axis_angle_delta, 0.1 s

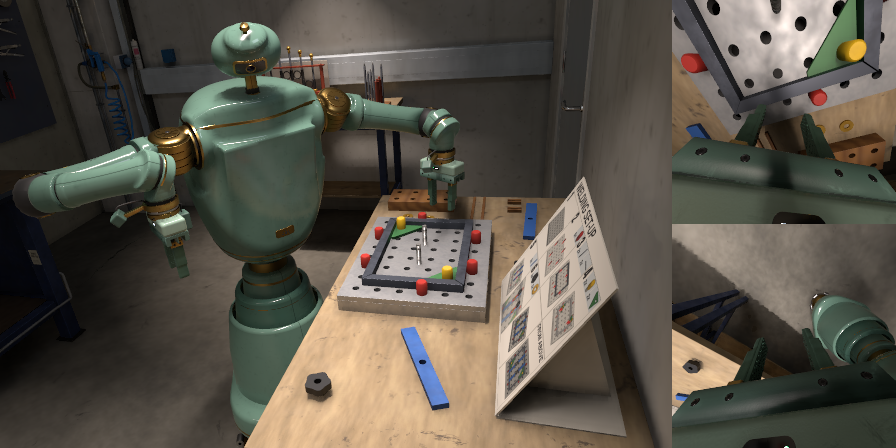R 365 -359 172, 1 0 -100, -100 1 -1, 50. L 430 344 104, -1 0 -100, -99 -12 1, 50. Base. Camera 1358 -591 674, -77 49 -42, 57 81 -10

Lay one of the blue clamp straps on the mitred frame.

right position: 0.0 0.0 0.0
left position: 3.1 5.9 -0.4; rotation: 0.04 -0.04 1.00 7.5
base: 0.0 0.0 0.0
